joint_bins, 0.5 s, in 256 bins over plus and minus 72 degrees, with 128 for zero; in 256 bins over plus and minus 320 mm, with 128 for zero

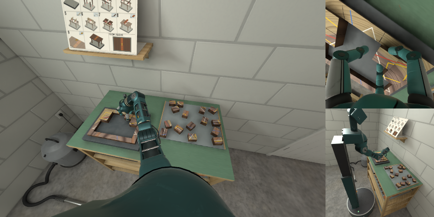R joints -29 45 59 48 -77 118, 540 382 78, -1 25 -97, 2 -97 -25, 52, tips 0 -39 153, 28 16 152, -28 16 153. Torso joints 689. Base. Camera 106 16 731, 64 13 -76, 20 -98 0

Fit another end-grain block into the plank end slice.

128 128 126 129 128 127 65 128 128 128 132 130 129 124 130 128 128 128 128 128
